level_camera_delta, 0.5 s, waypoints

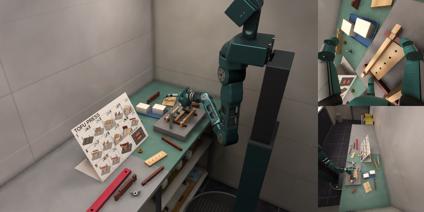R 91 896 1430, -55 76 35, 63 65 -41, 148, tips 0 -89 150, 72 42 153, -77 44 150. Base. Camera 1001, 0 53 85, 100 1 0

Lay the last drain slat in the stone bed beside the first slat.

R499379500500500500500t500500500i503502498m500500501 B500500500
